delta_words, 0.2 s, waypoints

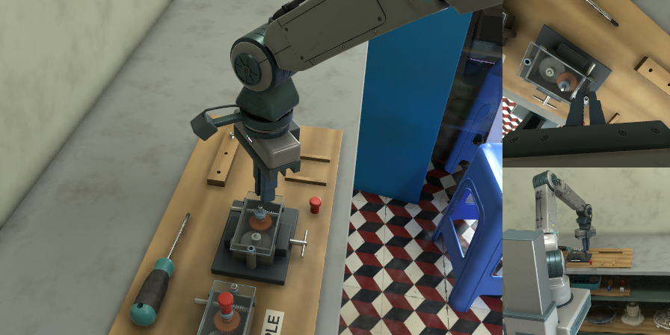R 14 546 557, -1 100 -1, -45 0 89, 8. Camera 1438, -1 67 74, 100 1 0

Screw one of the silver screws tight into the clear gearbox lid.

R down 1 cw 7 open 15
